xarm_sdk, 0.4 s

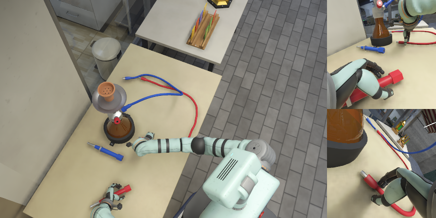R 564 -66 772, 1 0 -100, 29 -96 0, 30, tips 13 19 104, 18 61 105, 4 61 105. L 484 232 784, -26 -53 -81, -91 40 4, 42, tips 13 -12 104, 18 -67 105, 3 -67 105. Base. Camera 137 306 2260, 30 -35 -89, -75 -66 0
right.set_servo_cartesian([564.5, -66.3, 772.2, 179.8, -0.3, 17.0])
right.set_gripper_position(311)
right.move_thumb(12.8, 18.6, 104.5)
right.move_index(17.6, 60.6, 105.1)
right.move_middle(3.6, 60.8, 105.3)
left.set_servo_cartesian([483.8, 231.5, 784.1, 177.4, -36.1, -112.1])
left.set_gripper_position(448)
left.move_thumb(13.0, -11.8, 104.4)
left.move_index(18.0, -67.1, 105.2)
left.move_middle(3.1, -66.6, 105.0)
base.move(0.0, 0.0, 0.0)

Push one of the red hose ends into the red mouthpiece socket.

right.set_servo_cartesian([564.1, -66.0, 770.2, 179.8, -0.2, 17.0])
right.set_gripper_position(329)
right.move_thumb(12.8, 17.0, 104.7)
right.move_index(17.2, 61.3, 105.5)
right.move_middle(3.2, 60.6, 105.8)
left.set_servo_cartesian([482.3, 228.0, 782.5, 179.6, -41.8, -112.0])
left.set_gripper_position(447)
left.move_thumb(13.0, -11.9, 104.4)
left.move_index(17.9, -67.6, 105.2)
left.move_middle(3.1, -66.9, 105.0)
base.move(0.0, 0.2, 0.0)
